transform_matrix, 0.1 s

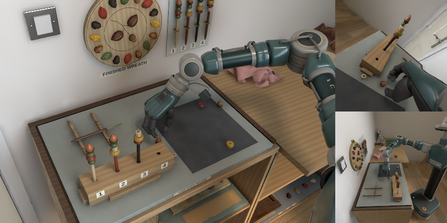R 559 -193 70, 0 0 -100, 49 87 0, 24, tips 14 27 124, 24 67 126, 7 67 125, -10 40 66, -21 39 60. Base. Camera 224 427 785, 33 -66 -67, -87 -49 5
matrix: -0.873 0.488 -0.002 0.559 0.488 0.873 -0.002 -0.193 0.001 -0.003 -1.000 0.070; gripper: 0.024; thumb: 0.014 0.027 0.124; index: 0.024 0.067 0.126; middle: 0.007 0.067 0.125; ring: -0.010 0.040 0.066; little: -0.021 0.039 0.060
base: 0.000 0.000 0.000

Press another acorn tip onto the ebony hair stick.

matrix: -0.872 0.489 -0.002 0.559 0.489 0.872 -0.001 -0.192 0.001 -0.002 -1.000 0.070; gripper: 0.025; thumb: 0.015 0.027 0.124; index: 0.023 0.066 0.125; middle: 0.006 0.067 0.125; ring: -0.010 0.041 0.065; little: -0.021 0.039 0.059
